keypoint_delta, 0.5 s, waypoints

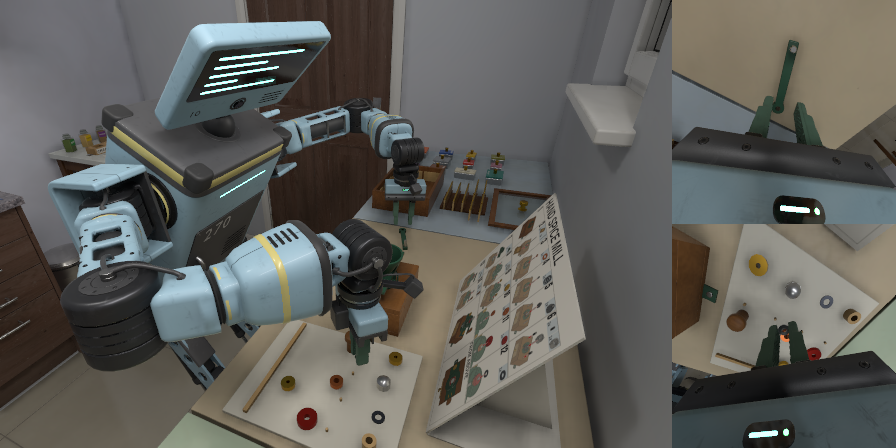R 27 496 456, 0 100 0, 31 0 -95, 14. L 184 519 975, 0 100 0, -100 0 7, 30. Base. Camera 577, -1 48 88, 100 3 0

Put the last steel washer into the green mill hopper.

R526445616499501485500501515 L500500500
